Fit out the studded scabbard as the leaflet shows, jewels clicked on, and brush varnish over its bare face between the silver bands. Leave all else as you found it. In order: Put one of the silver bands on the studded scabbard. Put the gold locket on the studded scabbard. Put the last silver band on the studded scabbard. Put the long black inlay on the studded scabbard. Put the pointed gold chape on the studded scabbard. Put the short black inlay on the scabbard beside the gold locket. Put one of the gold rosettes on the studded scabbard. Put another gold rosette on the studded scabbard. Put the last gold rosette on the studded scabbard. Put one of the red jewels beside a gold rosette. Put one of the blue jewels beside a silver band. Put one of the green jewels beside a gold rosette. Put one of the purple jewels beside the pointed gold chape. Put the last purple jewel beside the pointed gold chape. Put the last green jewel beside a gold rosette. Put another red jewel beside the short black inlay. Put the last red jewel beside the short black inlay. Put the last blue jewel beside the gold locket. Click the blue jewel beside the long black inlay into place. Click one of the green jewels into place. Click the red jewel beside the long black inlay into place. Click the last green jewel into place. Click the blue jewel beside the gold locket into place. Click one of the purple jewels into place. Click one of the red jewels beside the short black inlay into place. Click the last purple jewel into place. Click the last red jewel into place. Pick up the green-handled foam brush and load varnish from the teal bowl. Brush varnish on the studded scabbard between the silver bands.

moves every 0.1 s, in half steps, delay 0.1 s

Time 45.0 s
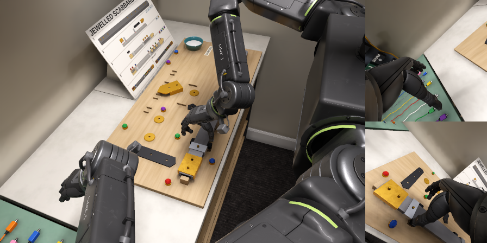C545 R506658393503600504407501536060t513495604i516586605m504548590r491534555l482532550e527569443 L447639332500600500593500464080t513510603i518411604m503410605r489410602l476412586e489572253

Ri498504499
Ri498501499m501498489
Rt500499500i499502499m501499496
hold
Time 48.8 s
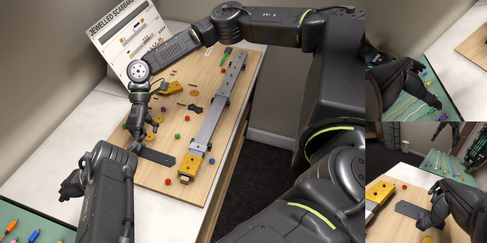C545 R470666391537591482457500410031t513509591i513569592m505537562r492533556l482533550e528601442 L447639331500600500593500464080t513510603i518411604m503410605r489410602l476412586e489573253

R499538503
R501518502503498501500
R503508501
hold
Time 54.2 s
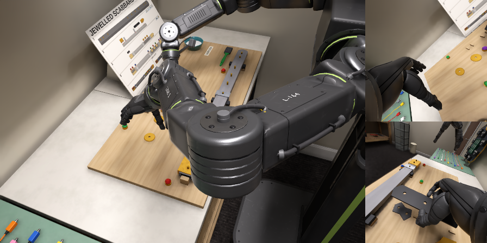C545 R493662448537591483459500409023t514515591i514562592m505538554r491536548l482535544e550599497 L471639388500600499593500464080t513510603i518411604m503410605r489410602l476412586e513573309

hold
hold
hold
R513498512500508500500
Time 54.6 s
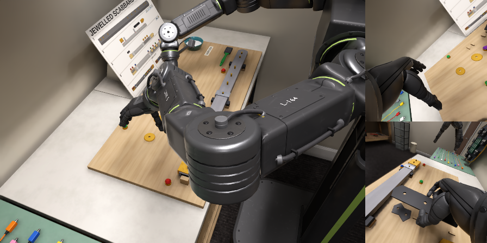C545 R492662446537591484459500409023t514515591i514562592m505538554r491536549l482535544e550599497 L470639387500600500593500464080t513510603i518411604m503410605r489410602l476412586e512573308

R524498519500520500500
R543500535500540500500
R563500551500558500500
R579498566498572501500t499504499e615464608
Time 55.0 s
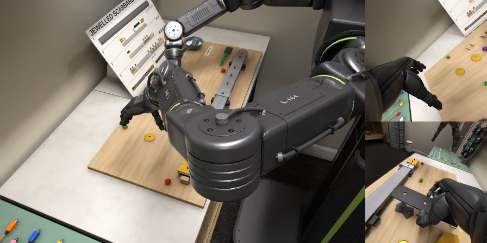C545 R495663449536591481451501413023t514515591i514562592m505538554r491536549l482535544e554598503 L470639387500600500593500464080t513510603i518411604m503410605r489410602l476412586e512573309

R590498572498582501500t499505498i501492497r500500499l500500499
R595498573498586501500t499506498m500500499
R594498571498586501500t500507498i502491497
R583496560498576501500t500508498i502490496e593432546
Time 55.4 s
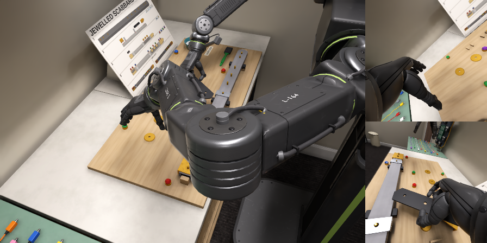C545 R508663460523592468418501443022t513515591i514562592m505538554r491536548l481535543e574591520 L470639387500600500593500464080t513510603i518411604m503410605r489410602l476412586e512572309

R574494547496564500500t500509498i502489496e588462535 Le499500503
R566496537496556500500r500501499
R570498542497560499500
R577500554500570500500t501509497
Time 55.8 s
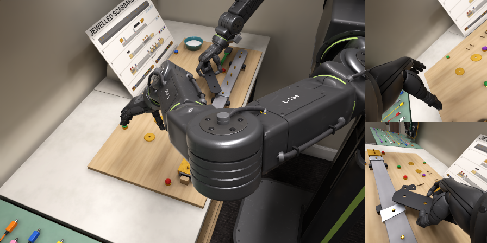C545 R520663469508591460402500479022t513515591i514562592m505538553r491536547l481535543e591583528 L470639387500600500593500464080t513510603i518411604m503410605r489410602l476412586e512573309

R578500562501576502500
R572498560501572502500
R557500547501556502500
R538504531501538502500
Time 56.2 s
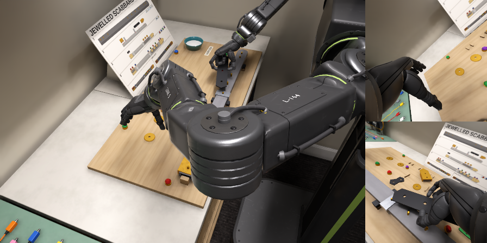C545 R532663478492591460402500520022t513515591i514562592m505538553r491537547l481535543e615591530 L470639387500600500593500464080t513510603i518411604m503410605r489410602l476412586e512572309

R521506515501520502500i501490496
R509504507t500506498i500493498
Rt500504498i500495498
Rr500499500
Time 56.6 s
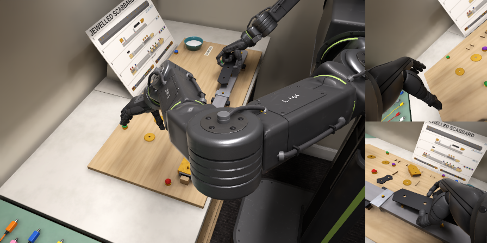C545 R537664483484591462407499536022t513515591i514562592m505538553r491537547l481535543e622591529 L470639387500600500593500464080t513510603i518411604m503410605r489410602l476412586e512572309

Rm500500501r500499501
Rt500503499i501494498
hold
hold
R501500497
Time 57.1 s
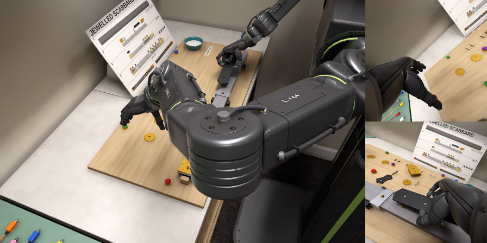C545 R537664483485591462407499536023t513515591i514562592m505538554r491536548l481535543e622591529 L470639387500600500593500464080t513510603i518411604m503410605r489410602l476412586e512572309

hold
hold
R501500497502502499500
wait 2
R502498499500500500500
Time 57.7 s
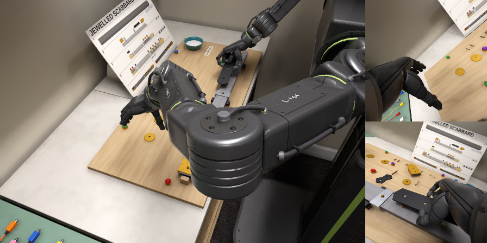C545 R537664482485592463407499537023t513515591i514562592m505538554r491536548l481535543e621592529 L470639387500600500593500464080t513510603i518411604m503410605r489410602l476412586e512572309

R504498499498500501500
R506500500496500501500
R511504500491500504500
R515508501482498505500
R517512500477498507500
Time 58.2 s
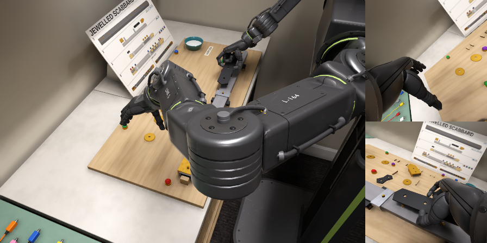C545 R537664482484591461407499537023t513515591i514562592m505538554r491536548l481535543e622591529 L470639387500600500593500464080t513510603i518411604m503410605r489410602l476412586e512572309

R518516502476500509500
R519518499479500508500
R515516501485500506500
R510512498
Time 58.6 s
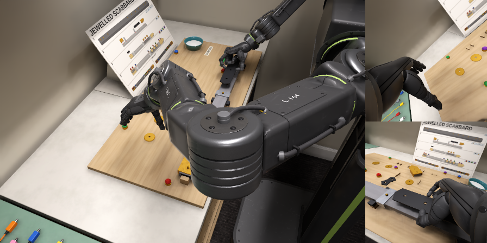C545 R540666482480584450407500536023t513515591i514562592m505538554r491536548l481535543e626591528 L470639387500600500593500464080t513510603i518411604m503410605r489410602l476412586e512572309

hold
hold
hold
hold
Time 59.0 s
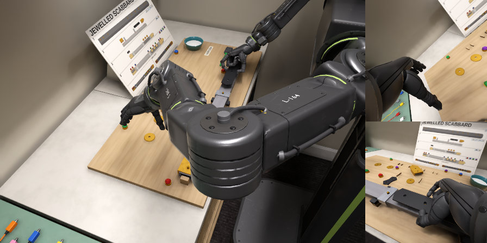C545 R541668482479582447407500536023t513515591i514562592m505538554r491536548l481535543e626592528 L470639387500600500593500464080t513510603i518411604m503410605r489410602l476412586e512572309

R502502499
R500506500
R500508500
R500508500
R502508499
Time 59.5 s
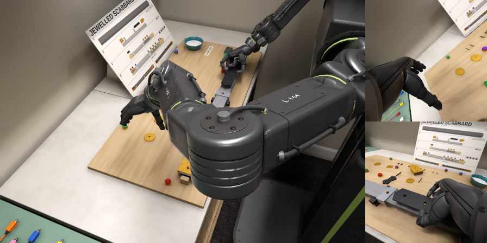C545 R540669482479582447407500536023t513515591i514562592m505538554r491536548l481535543e626592528 L470639387500600500593500464080t513510603i518411604m503410605r489410602l476412586e512572309

R502510499
R502512499
R502512499
R501512497
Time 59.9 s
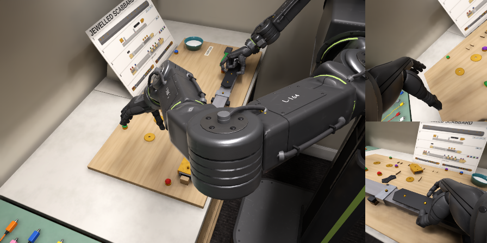C545 R540671482479582447407500536023t513515591i514562592m505538554r491536548l481535543e625593528 L470639387500600500593500464080t513510603i518411604m503410605r489410602l476412586e512572309

R501510497
R502508499
R502504499
hold
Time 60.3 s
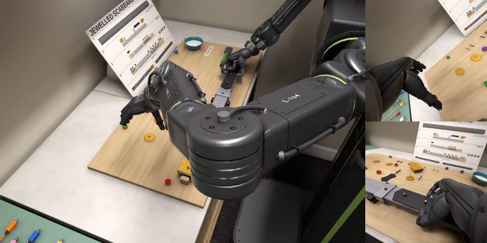C545 R540673482479582447407500536023t513515591i514562592m505538554r491536548l481535543e624594528 L470639387500600500593500464080t513510603i518411604m503410605r489410602l476412586e512572309

Rt500504498i501493498l501500501
Rt500505498m500500499l501500500
Rt500506498i501492497r500501499
Rt500504499i501494498r500500499
R502500499t500501500i500499500m500500501r500499500
R502502499t500499500i500501500m500500501r500500501
Rt500498500i500502500
Rt500497500i500503500
Rt499497500i500503500
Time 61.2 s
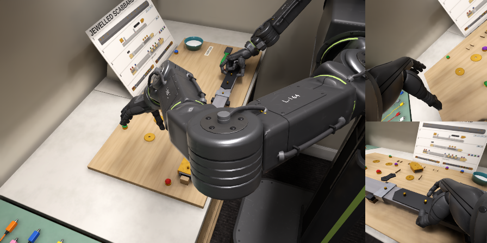C545 R540673482479582447407500536024t514514591i514563592m505538554r492536548l482535543e624595528 L470639387500600500593500464080t513510603i518411604m503410605r489410602l476412586e512572309

R502498499t498495500i499506500m500499502r500499502l500499501
R502490499500500500500t498497500m500499504r500498503l500499503
R502478499t500498500m500499506r500499504l500499504
R500458500t501500500m500500505l500499506
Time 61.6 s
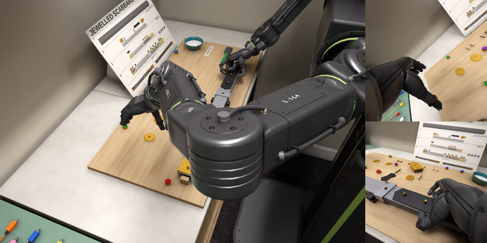C545 R540673482480582447407500536031t512509591i513569592m505537556r492535550l482534544e624594528 L470639387500600500593500464080t513510603i518411604m503410605r489410602l476412586e512572309

R502444499m500500504r500500502l500499504
R501438497r500500502
R503442497
R501454497r500500502
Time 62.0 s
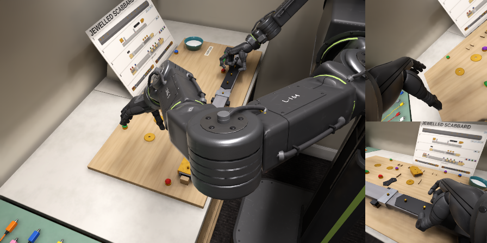C545 R540665482479583447407500536032t513509591i513570592m505536562r492534553l482533550e628590528 L470639387500600500593500464080t513510603i518411604m503410605r489410602l476412586e512572309

R502470499
R502484499
hold
hold
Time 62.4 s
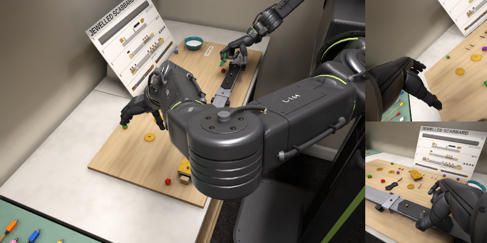C545 R540659482480582447407500536032t513509591i513570592m505536562r492534555l482533550e630588527 L470639387500600500593500464080t513510603i518411604m503410605r489410602l476412586e512572309

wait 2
Rt500500501i500501502m500500502
Rt501496507i501506508m499502513
Rt502489512i504513512m499513531
Rt499483510i504516509m500540539
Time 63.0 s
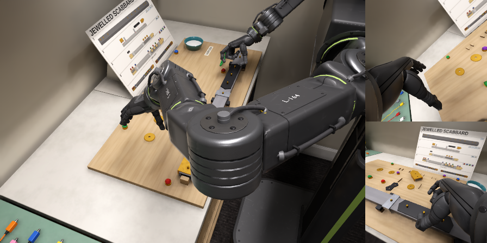C545 R541659482480582447407500536037t513507596i513575598m505537571r492534555l482533550e630588527 L470639387500600500593500464080t513510603i518411604m503410605r489410602l476412586e512572309

Rt501485505i505511504m501549528
Rt500492501i504504501m501535511
Rt499497499i503501500m501519500
Rt499499500
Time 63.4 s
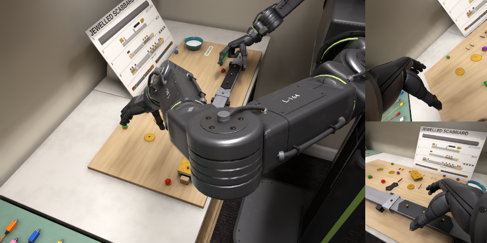C545 R541659482480582447407500536081t514490603i519589604m505585606r492534555l482533550e630588527 L470639387500600500593500464080t513510603i518411604m503410605r489410602l476412586e512572309

hold
hold
R493498498504490499500t500504501i500499500m500498500
R483498496508480499500t500510501i500494501m500494500
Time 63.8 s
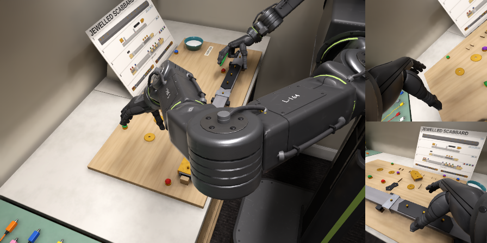C545 R541659482480582447407500536081t513489603i520589604m506589605r492534555l482533550e630588527 L470639387500600500593500464080t513510603i518411604m503410605r489410602l476412586e512572309

R467500493516460496500i500493501e449500513
R451500491524444495500t500506500i500493500m500494500
R440498489531430497500t500503500i500495500m500494500
R433496487534420500500t500505501i500498501m500497501
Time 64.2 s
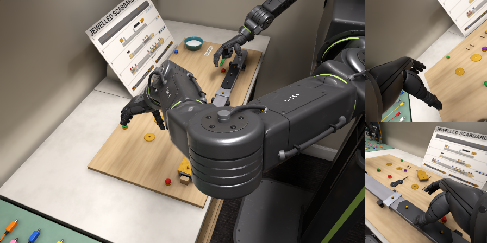C545 R535659481493587452401500514069t513499604i520580605m505582605r492534555l482533550e624588529 L470639387500600500593500464080t513510603i518411604m503410605r489410602l476412586e512572309

R431496484536416505500t499501500i500498500m500497500
R431494484536414510500
R433496483535412514500m500499500
R435498482532412517500t500499500
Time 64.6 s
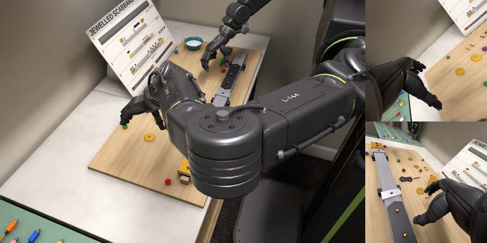C545 R524659480510595472406500466064t512501604i520578605m505578605r492534555l482533550e605587530 L470639387500600500593500464080t513510603i518411604m503410605r489410602l476412586e512572309

R435498482529414521500
R438500483527414526500e413514476
R439498485524414529500e416516472
R439500487523414532500
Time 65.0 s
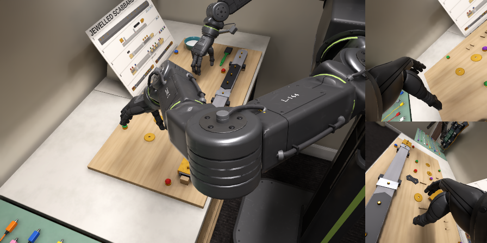C545 R513659478507600493434499425065t512500604i520578605m505578605r492534555l482533550e589588527 L470639387500600500593500464080t513510603i518411604m503410605r489410602l476412586e512572309

R439500487517414534500
R440500489514414535500
R440502489508414538500
R441502491504414537500e434532457
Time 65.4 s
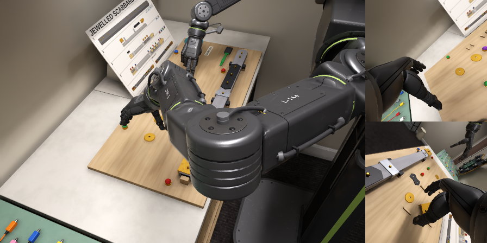C545 R501660476486599502484499401065t512500604i520578605m505578605r492534555l482533550e575594520 L470639387500600500593500464080t513510603i518411604m503410605r489410602l476412586e512572309

R439502491500416539500
R441504493497418537500
R448516494495428532500
R457526495493440526500
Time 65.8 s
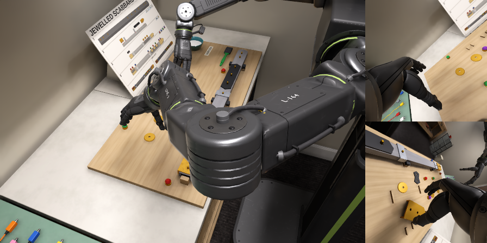C545 R491660475469595491526499403065t512500604i520578605m505578605r492534555l482533550e567598514 L470639387500600500593500464080t513510603i518411604m503410605r489410602l476412586e512572309

R473534497496462517500
R489534498497480510500
R498524501
R503512501
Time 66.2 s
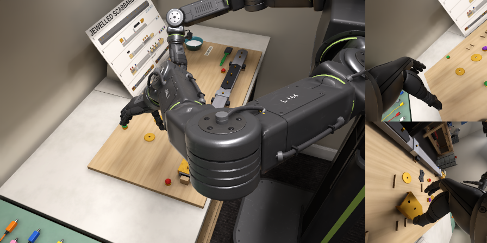C545 R486665474464591481546499411065t512500604i520578605m505578605r492534555l482533550e559603506 L470639387500600500593500464080t513510603i518411604m503410605r489410602l476412586e512572309

hold
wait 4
R503496501
hold
hold
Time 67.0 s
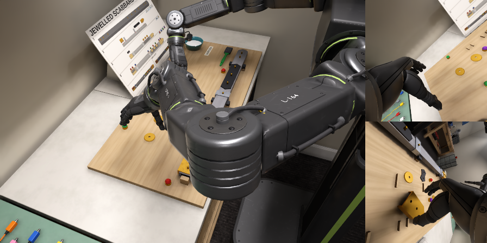C545 R486666474464591481547500412065t512500604i520578605m505578605r492534555l482533550e559604506 L470639387500600500593500464080t513510603i518411604m503410605r489410602l476412586e512572309

hold
R504512499
R504524499
R504540499
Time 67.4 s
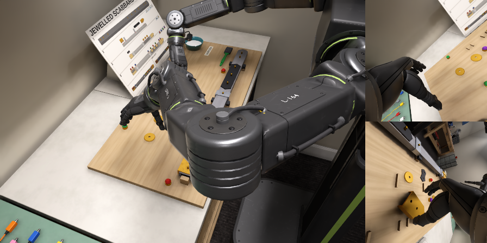C545 R486668474464591481547500412065t512500604i520578605m505578605r492534555l482533550e559605505 L470639387500600500593500464080t513510603i518411604m503410605r489410602l476412586e512572309

R504548499e487520477
R504544500
R504532499502500499500t500503500i500496500m500497500
R504518499t500505500i500494500m500495500
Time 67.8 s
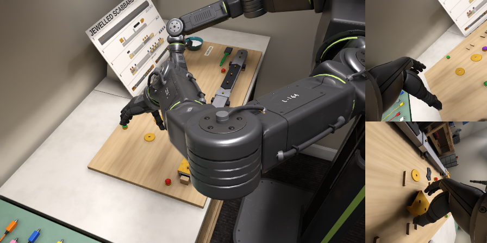C545 R486675474464591481547500412065t512500604i520578605m505578605r492534555l482533550e558608503 L470639387500600500593500464080t513510603i518411604m503410605r489410602l476412586e512572309

R504510500t500505500i500494500m500495500
Rt500505500i500494500m500495500
Rt500505500i500494500m500495500
R502500499t500505500i500495500m500495500
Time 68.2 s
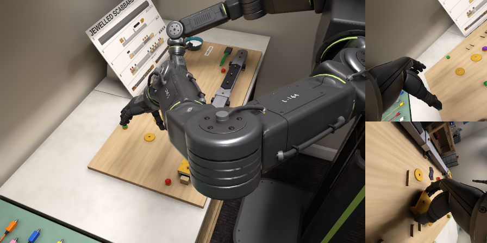C545 R487677474464592481547500412052t512506604i520570605m505572605r492534555l482533550e558609502 L470639387500600500593500464080t513510603i518411604m503410605r489410602l476412586e512572309

Rt500499500i501500500m500495500
Rt500499500m500498500
Rt501507500i500497500m500498500
Rt501515499i499493500m500496499r500500498l501500498
Rt501519498i499491499m500493498
Rr500500498
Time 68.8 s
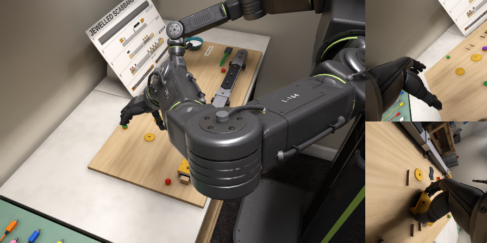C545 R486677474464592481547500412048t512508604i520568605m505569605r492534554l482533549e557609502 L470639387500600500593500464080t513510603i518411604m503410605r489410602l476412586e512572309

Rt501518498i499490499m500491498r500500498l501500498
R502490499r500500498
R503478501i499491499r500500498l500500498
R508454503500504500500
R516428509500512500500m499492499r500500498l500500498
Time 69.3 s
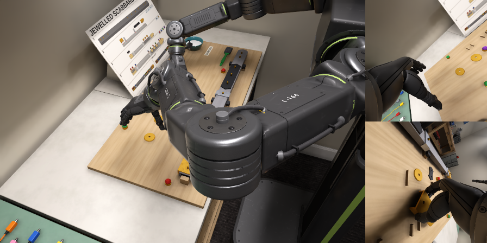C545 R486676474464592481547500412047t512508604i520568605m506568605r492534551l483533546e558608502 L470639387500600500593500464080t513510603i518411604m503410605r489410602l476412586e512572309

R533422519500530500500
R553438533498552501500e595456590
R575464544498570501500r500501498l500501499
R583482549498580501500
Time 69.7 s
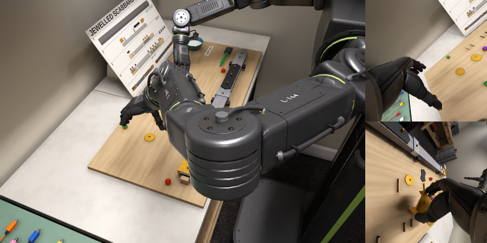C545 R490665477462592488534501406047t512508604i520568605m505568605r492534549l482533545e567602513 L470639387500600500593500464080t513510603i518411604m503410605r489410602l476412586e512572309

R588492550498584501500
R586496550498584501500
R585498549498584501500
R583500549498584501500r499501499l500501499
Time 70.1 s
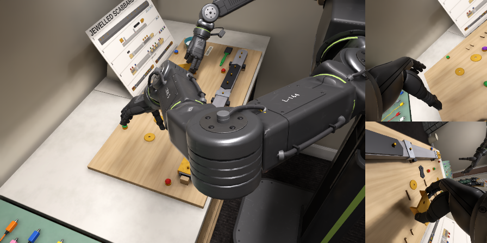C545 R504663486460591507487502401047t512508604i520568605m505568605r492535548l482534544e588596525 L470639387500600500593500464080t513510603i518411604m503410605r489410602l476412586e512572309

R583498547496582501500
R582498546496582501500
R582498546496582501500
R578498547498584501500
